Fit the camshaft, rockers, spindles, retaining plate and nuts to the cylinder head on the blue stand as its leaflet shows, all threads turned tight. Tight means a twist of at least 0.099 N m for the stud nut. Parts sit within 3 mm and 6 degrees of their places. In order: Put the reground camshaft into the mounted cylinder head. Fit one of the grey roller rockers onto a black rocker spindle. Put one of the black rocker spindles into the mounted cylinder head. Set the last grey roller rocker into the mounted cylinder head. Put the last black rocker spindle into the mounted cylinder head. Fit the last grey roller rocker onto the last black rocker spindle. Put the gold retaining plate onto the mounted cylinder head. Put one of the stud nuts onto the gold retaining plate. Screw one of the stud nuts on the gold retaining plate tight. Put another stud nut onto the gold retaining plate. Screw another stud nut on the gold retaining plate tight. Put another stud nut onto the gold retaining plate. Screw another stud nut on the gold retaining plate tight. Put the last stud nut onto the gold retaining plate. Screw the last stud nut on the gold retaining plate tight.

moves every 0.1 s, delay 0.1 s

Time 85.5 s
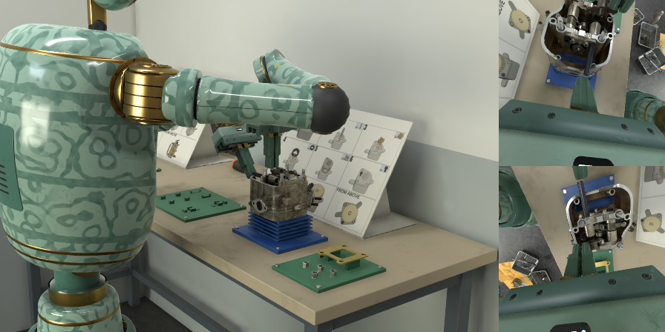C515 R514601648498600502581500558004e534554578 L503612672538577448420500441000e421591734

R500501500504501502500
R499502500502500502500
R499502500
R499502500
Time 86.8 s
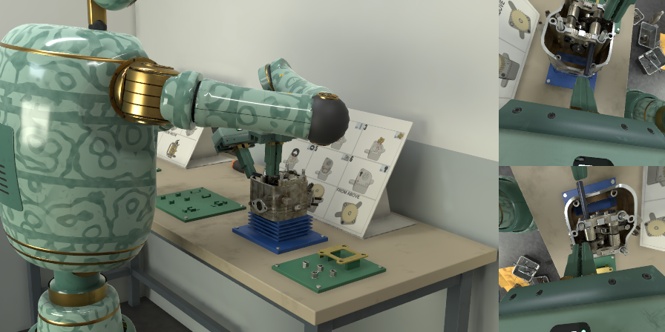C515 R514606648496600505582501558004e534559576 L503612672538577448420500441000e421591734

R499503499
hold
R500500500
hold
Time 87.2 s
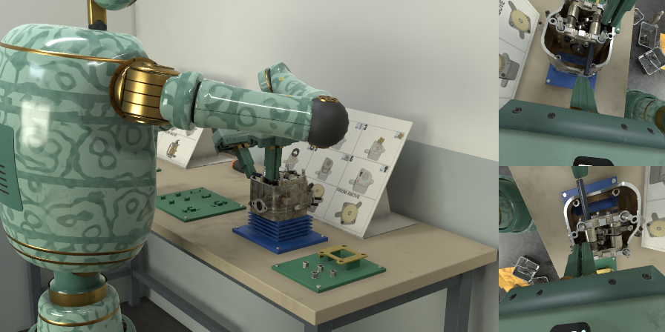C515 R514607648496600505582500557004e534559576 L503612672538577448420500441000e421591734

hold
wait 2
L500500499
L502499497
L503499495
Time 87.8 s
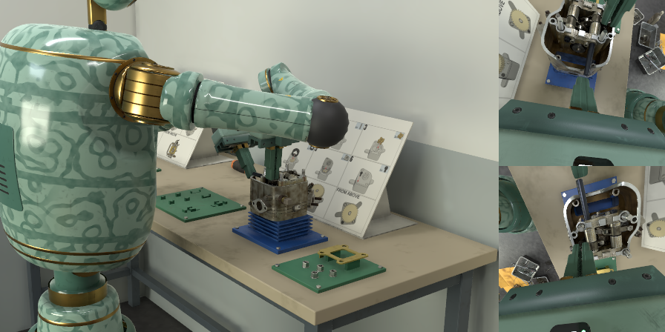C515 R514607648496600505582500557004e534559576 L503612672538577448420500441000e422591734

L503499495
L503500495
L503500495
L503499496
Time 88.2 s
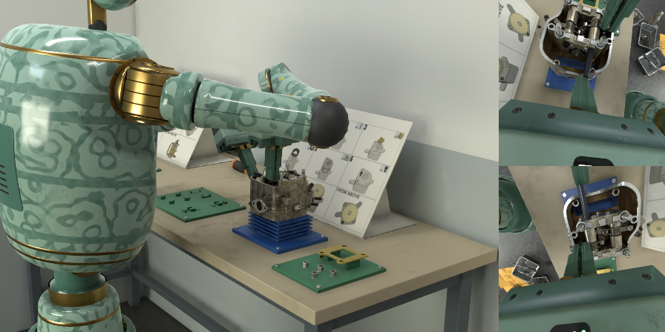C515 R514607648496600505582500558004e534559576 L505612670538577448420500441000e424591732

L503499496
L503499495
L503499495
L503499495
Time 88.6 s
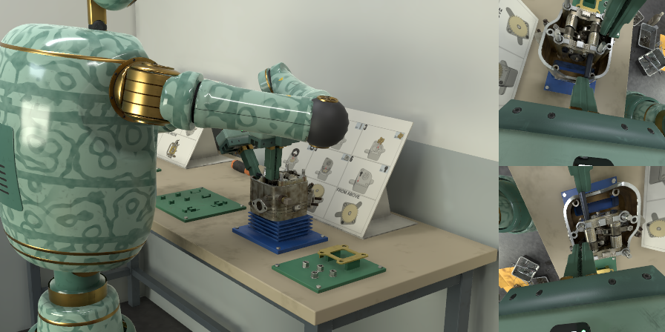C515 R514607648496600505582500558004e534559576 L506612668538577448420500441000e425591731

L503499495
L503499495
L503499495
L502500495
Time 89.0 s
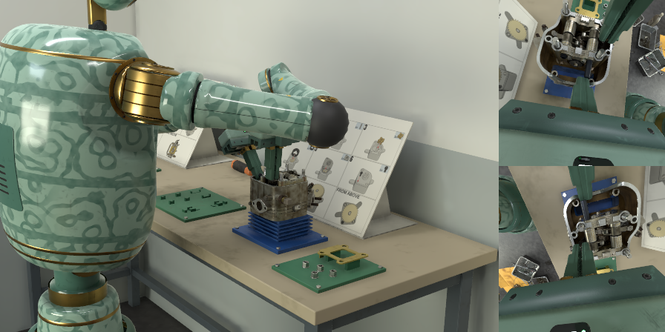C515 R514607648496600505582500558004e534559576 L508611666538577448420500441000e427590730

L502500495
L503500494
L503500493
L503500494
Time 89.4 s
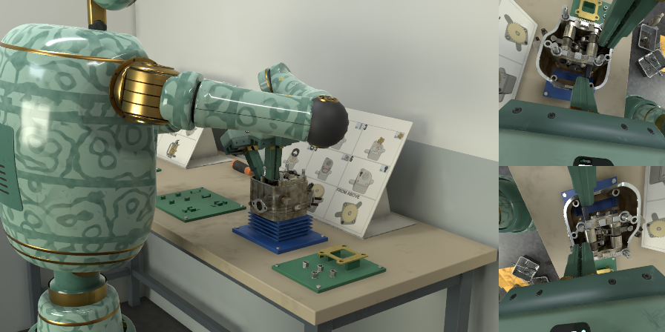C515 R514607648496600505582501557004e534559576 L509612664538577448420500441000e429590728

L503499496
L503499496
L503499495
L503499495
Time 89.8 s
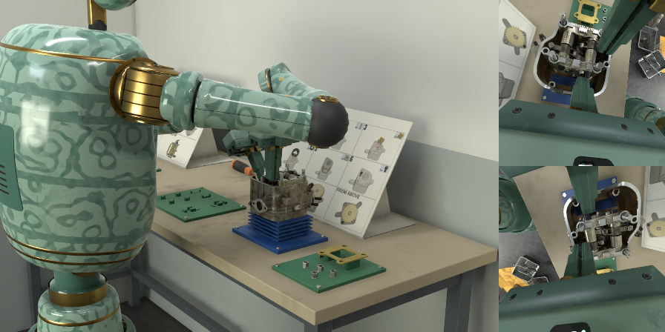C515 R514607648496600505582500557004e534559576 L511611662538577448420500441000e431590727

L503499496
L502498496
hold
hold
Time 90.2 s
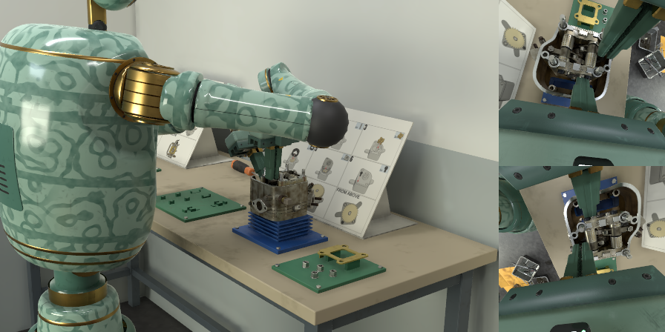C515 R513607648496600505582501558004e534559576 L511612661538577449420500440000e432590726

R500499500501500500510
R500499500501500500508
R500500499
hold
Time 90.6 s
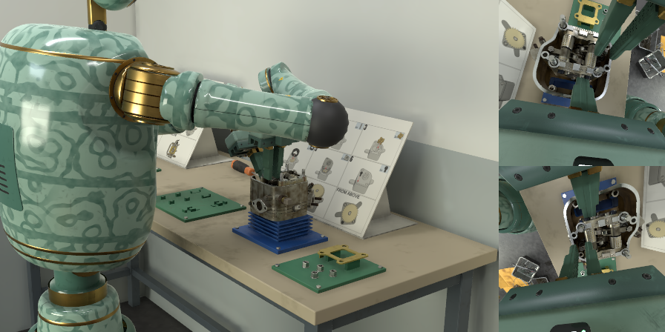C515 R514607648496600506582500557012e534559575 L511612661538577449420500440000e432590726

hold
hold
R499487499 L494494505
R500475498500499499500 L487489515
R503471495500494499500 L480479526500500500500
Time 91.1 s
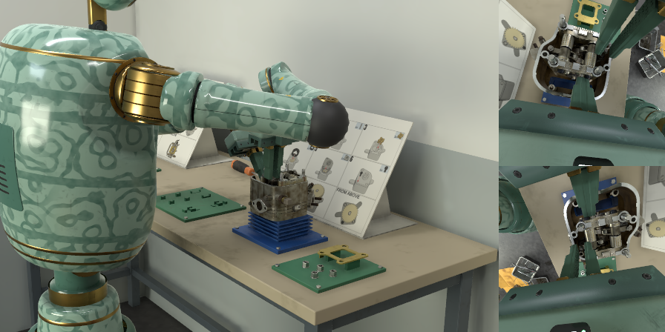C515 R514603648496600506582500558012e534556575 L510610663538577448420500441000e429589730

R508474491499488499540 L475473531501500501530
R518484482499476498540 L470476534506500505500
R528495472499463497540 L465483536512500509500e485469527
R533501467499456496540 L461489536515501511500
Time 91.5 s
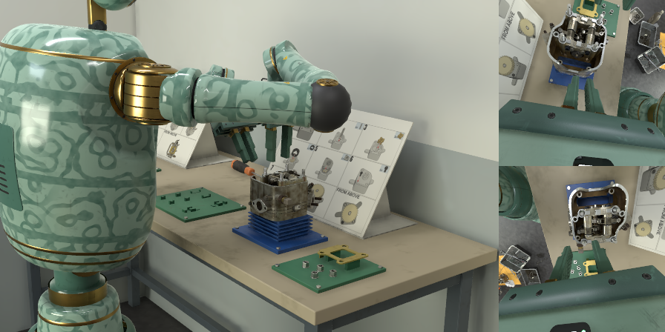C515 R520595642497600505562498578060e533549567 L498601677535582454420500440030e421578742

R535503466498453496536 L459492536517501513500
R534507466498454497500 L458493537519501514500
R533513467498457498500 L459493537519501515500
R530524470498462498500 L461493535518501514500
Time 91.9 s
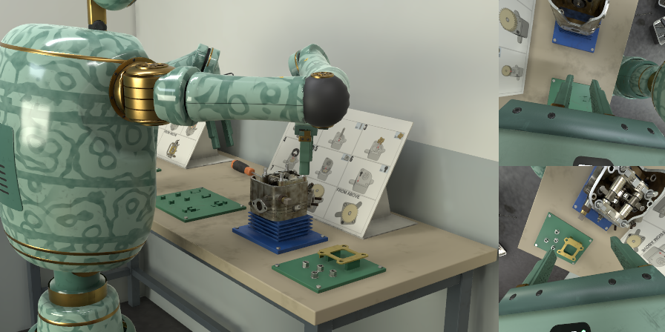C515 R536598625499600501490499599096e530546553 L478597695516597480419501441030e415562750

R527534474499468498500 L464494532516500513500
R523541477499473499500 L471495526512500510500e491478505
R519542481500478499500 L480496517509500507500
R514534486500484499500 L490498509505500504500
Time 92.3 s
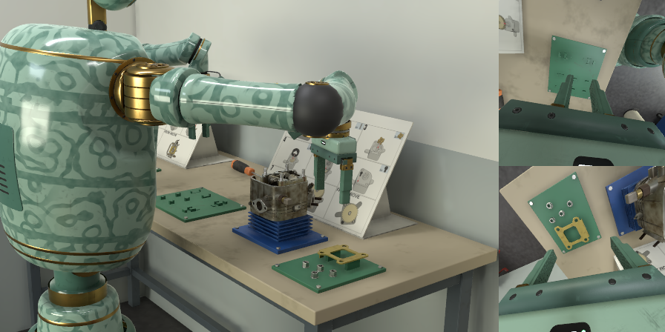C515 R546613616499600500453500588096e527550547 L467596705503600497419501441030e410552753

R509524490500490499500
R504512495500495499500
hold
R500500500
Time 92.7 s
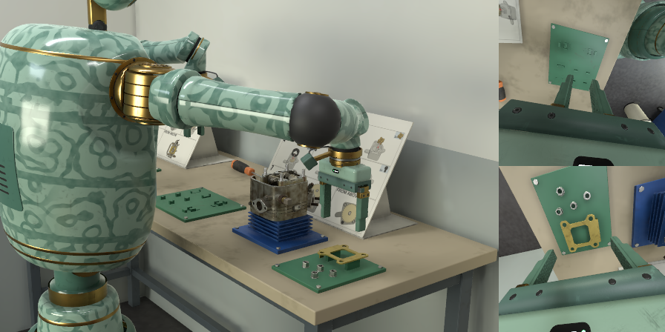C515 R549622612500600500441500581096e526552546 L465595706501600500419500441030e410551753

hold
R499501500
R499508500
R500516500
